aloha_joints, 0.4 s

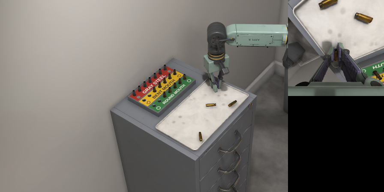R joints 70 93 -85 106 -85 94 -114, 690 -140 801, 0 0 -100, 49 87 0, 9. Torso joints 578. Base. Camera -60 950 1998, 54 -50 -68, -74 -66 -10
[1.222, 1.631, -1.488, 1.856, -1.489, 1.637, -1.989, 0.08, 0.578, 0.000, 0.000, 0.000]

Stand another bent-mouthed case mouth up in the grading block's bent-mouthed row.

[1.180, 1.673, -1.450, 1.833, -1.440, 1.665, -1.873, 0.07, 0.578, 0.000, 0.000, 0.000]
